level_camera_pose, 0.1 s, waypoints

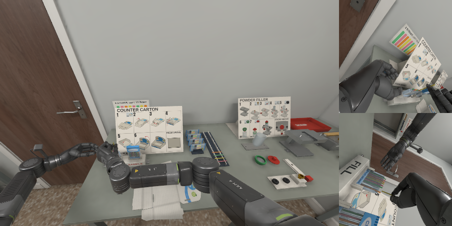R -285 456 396, -6 20 98, -99 -10 -4, 0, tips 15 37 125, 17 51 125, 7 43 68, -10 41 61, -22 40 55. L -410 508 409, 98 18 11, 13 -14 -98, 30, tips 15 -24 125, 21 -69 126, 4 -69 125, -12 -70 122, -27 -72 109. Base. Camera 1439, 0 54 84, 100 -1 0
R429614349494520598401490496000t500500500i500500500m500500500r500500500l500500500 L397627352598518511513486402030t500500500i500500500m500500500r500500500l500500500 B500500500

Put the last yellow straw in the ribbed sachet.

R428615349494521598401491496000t501506498i501499499m500500501 L397627352598518510513486402029i500501500l500501500
